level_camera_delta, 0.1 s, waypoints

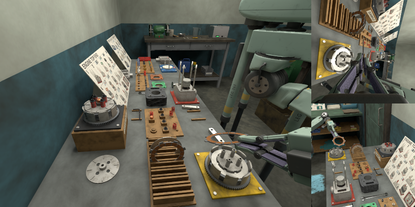R 214 252 251, -38 51 77, -16 -86 49, 3. Base. Camera 431, 0 51 86, 100 -1 0

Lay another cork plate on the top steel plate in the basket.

R535539497530493508497 B500500500
